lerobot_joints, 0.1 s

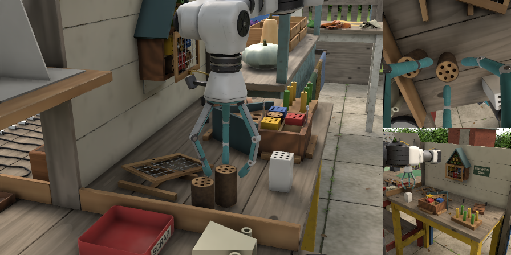R joints 84 17 -91 68 -95 85 32, 595 16 932, 0 0 -100, -94 -33 0, 62, tips 0 -37 199, 32 19 199, -32 18 200. Torso joints 419. Base. Camera 738 820 1310, -9 -94 -34, -99 10 -2
{"j1.pos": 83.5, "j2.pos": 16.6, "j3.pos": -91.0, "j4.pos": 67.9, "j5.pos": -95.5, "j6.pos": 84.6, "j7.pos": 32.4, "grip.pos": 35, "thumb_x.pos": 0.0, "thumb_y.pos": -37.4, "thumb_z.pos": 199.5, "index_x.pos": 32.0, "index_y.pos": 18.7, "index_z.pos": 199.4, "middle_x.pos": -32.4, "middle_y.pos": 18.5, "middle_z.pos": 199.6, "t1.pos": 419.5, "forward.pos": 0.0, "left.pos": 0.0, "turn_left.pos": 0.0}

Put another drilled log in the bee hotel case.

{"j1.pos": 82.9, "j2.pos": 16.4, "j3.pos": -91.3, "j4.pos": 67.7, "j5.pos": -95.9, "j6.pos": 83.8, "j7.pos": 32.4, "grip.pos": 35, "thumb_x.pos": 0.0, "thumb_y.pos": -37.6, "thumb_z.pos": 199.5, "index_x.pos": 32.6, "index_y.pos": 19.0, "index_z.pos": 199.4, "middle_x.pos": -32.2, "middle_y.pos": 19.0, "middle_z.pos": 199.6, "t1.pos": 419.5, "forward.pos": 0.0, "left.pos": 0.2, "turn_left.pos": 0.0}
